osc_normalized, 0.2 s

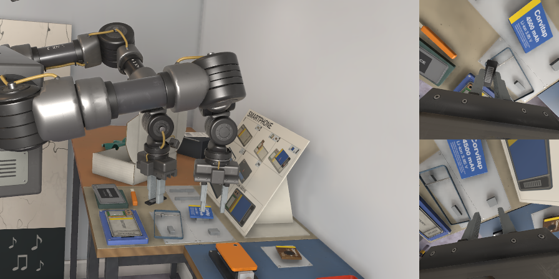R 574 -149 876, 0 0 -100, 89 -45 0, 39. L 487 2 860, 8 6 -100, 28 -96 -3, 21. Camera -146 -1227 1366, 52 82 -23, 85 -52 9

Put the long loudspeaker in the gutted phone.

[0.003, 0.000, 0.003, 0.000, 0.000, 0.000, 0.29, -0.255, -0.209, 0.002, -0.025, 0.037, -0.272, 0.67]
